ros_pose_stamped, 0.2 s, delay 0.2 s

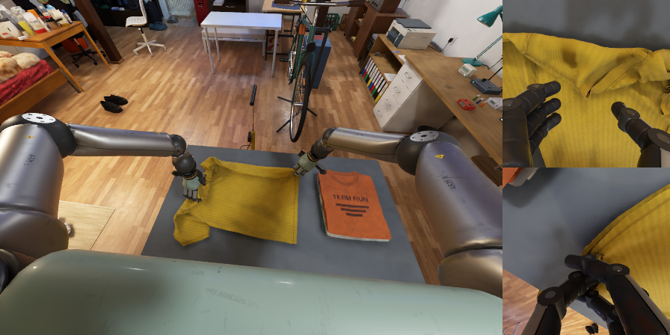R 655 -196 83, 13 23 -96, -85 52 1, 0, tips 0 8 140, 23 -15 138, 0 22 152, -23 -14 139. L 485 288 98, 1 0 -100, 96 -27 1, 64, tips 0 41 145, 23 -40 147, 0 -40 146, -23 -40 146. Base. Head 5 55. Camera 129 7 836, 57 5 -82, 9 -100 0
right_pose: {position: {x: 0.6552, y: -0.1959, z: 0.0826}, orientation: {x: -0.484, y: 0.865, z: 0.070, w: 0.113}}
right_gripper: {position: 0.0000}
right_thumb: {thumb_x: 0.0000, thumb_y: 0.0083, thumb_z: 0.1395}
right_index: {index_x: 0.0230, index_y: -0.0150, index_z: 0.1383}
right_middle: {middle_x: 0.0000, middle_y: 0.0221, middle_z: 0.1517}
right_ring: {ring_x: -0.0230, ring_y: -0.0140, ring_z: 0.1388}
left_pose: {position: {x: 0.4852, y: 0.2879, z: 0.0976}, orientation: {x: 0.797, y: 0.604, z: 0.003, w: 0.003}}
left_gripper: {position: 0.0636}
left_thumb: {thumb_x: 0.0000, thumb_y: 0.0415, thumb_z: 0.1449}
left_index: {index_x: 0.0230, index_y: -0.0401, index_z: 0.1467}
left_middle: {middle_x: 0.0000, middle_y: -0.0398, middle_z: 0.1461}
left_ring: {ring_x: -0.0230, ring_y: -0.0398, ring_z: 0.1463}
base: {forward: 0.0000, left: 0.0000, turn_left: 0.000}
head: {pan: 0.088, tilt: 0.958}

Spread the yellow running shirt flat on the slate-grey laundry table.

right_pose: {position: {x: 0.6550, y: -0.1957, z: 0.0828}, orientation: {x: -0.484, y: 0.865, z: 0.070, w: 0.113}}
right_thumb: {thumb_x: 0.0000, thumb_y: 0.0233, thumb_z: 0.1261}
right_index: {index_x: 0.0230, index_y: -0.0153, index_z: 0.1382}
right_middle: {middle_x: 0.0000, middle_y: -0.0140, middle_z: 0.1366}
right_ring: {ring_x: -0.0230, ring_y: -0.0135, ring_z: 0.1388}
left_pose: {position: {x: 0.4848, y: 0.2876, z: 0.0917}, orientation: {x: 0.797, y: 0.604, z: 0.003, w: 0.003}}
left_gripper: {position: 0.0639}
left_thumb: {thumb_x: 0.0000, thumb_y: 0.0419, thumb_z: 0.1449}
left_index: {index_x: 0.0230, index_y: -0.0405, index_z: 0.1468}
left_middle: {middle_x: 0.0000, middle_y: -0.0402, middle_z: 0.1461}
left_ring: {ring_x: -0.0230, ring_y: -0.0402, ring_z: 0.1463}
